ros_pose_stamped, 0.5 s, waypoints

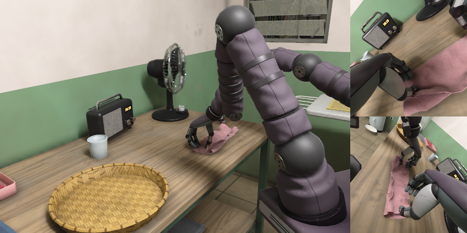R 668 72 889, 0 0 -100, -30 96 0, 42, tips 15 13 139, 21 70 141, 4 70 141, -13 71 136, -28 74 121. L 553 244 835, 0 0 -100, -76 -65 0, 21, tips 15 -25 139, 21 -61 140, 4 -60 140, -13 -63 136, -28 -65 121. Camera -461 670 1339, 90 -28 -32, -30 -95 -3
right_pose: {position: {x: 0.6675, y: 0.0718, z: 0.8893}, orientation: {x: -0.149, y: 0.989, z: 0.000, w: 0.000}}
right_gripper: {position: 0.0422}
right_thumb: {thumb_x: 0.0153, thumb_y: 0.0133, thumb_z: 0.1393}
right_index: {index_x: 0.0209, index_y: 0.0705, index_z: 0.1407}
right_middle: {middle_x: 0.0040, middle_y: 0.0704, middle_z: 0.1409}
right_ring: {ring_x: -0.0126, ring_y: 0.0714, ring_z: 0.1362}
right_little: {little_x: -0.0275, little_y: 0.0738, little_z: 0.1207}
left_pose: {position: {x: 0.5527, y: 0.2444, z: 0.8354}, orientation: {x: -0.907, y: 0.420, z: -0.001, w: 0.001}}
left_gripper: {position: 0.0207}
left_thumb: {thumb_x: 0.0150, thumb_y: -0.0250, thumb_z: 0.1387}
left_index: {index_x: 0.0209, index_y: -0.0610, index_z: 0.1402}
left_middle: {middle_x: 0.0042, middle_y: -0.0605, middle_z: 0.1397}
left_ring: {ring_x: -0.0126, ring_y: -0.0627, ring_z: 0.1361}
left_little: {little_x: -0.0277, little_y: -0.0650, little_z: 0.1207}

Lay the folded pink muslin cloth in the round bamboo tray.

right_pose: {position: {x: 0.6699, y: 0.0704, z: 0.8913}, orientation: {x: -0.213, y: 0.977, z: -0.001, w: -0.001}}
right_gripper: {position: 0.0423}
right_thumb: {thumb_x: 0.0154, thumb_y: 0.0133, thumb_z: 0.1393}
right_index: {index_x: 0.0208, index_y: 0.0704, index_z: 0.1411}
right_middle: {middle_x: 0.0041, middle_y: 0.0696, middle_z: 0.1403}
right_ring: {ring_x: -0.0126, ring_y: 0.0713, ring_z: 0.1362}
right_little: {little_x: -0.0275, little_y: 0.0744, little_z: 0.1207}
left_pose: {position: {x: 0.5403, y: 0.2338, z: 0.8324}, orientation: {x: -0.907, y: 0.421, z: -0.001, w: 0.004}}
left_gripper: {position: 0.0669}
left_thumb: {thumb_x: 0.0149, thumb_y: 0.0025, thumb_z: 0.1387}
left_index: {index_x: 0.0209, index_y: -0.0831, index_z: 0.1401}
left_middle: {middle_x: 0.0042, middle_y: -0.0839, middle_z: 0.1401}
left_ring: {ring_x: -0.0126, ring_y: -0.0787, ring_z: 0.1361}
left_little: {little_x: -0.0277, little_y: -0.0809, little_z: 0.1207}
